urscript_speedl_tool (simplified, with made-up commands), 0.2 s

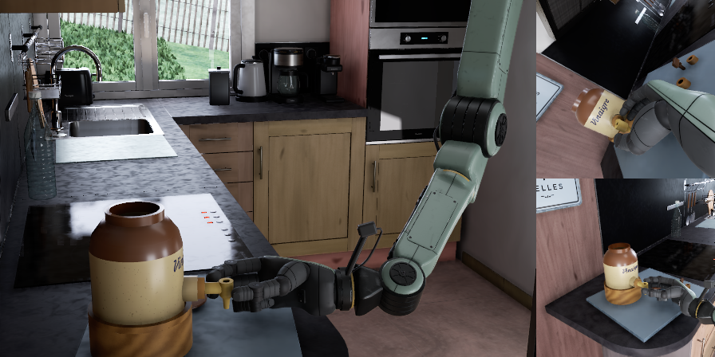R -54 420 962, -77 -6 -64, -64 12 76, 39, tips 19 27 148, 31 85 150, 8 85 149, -13 48 78. Camera 514, 0 26 97, 100 0 0

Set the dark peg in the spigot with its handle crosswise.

speedl(in_tool([0.002, -0.001, -0.029, 0.00, 0.00, 0.00]), a=5)
rq_move(170)
set_thumb([0.000, 0.000, 0.000])
set_index([0.000, 0.000, 0.000])
set_middle([0.000, 0.000, 0.000])
set_ring([0.000, -0.002, 0.007])
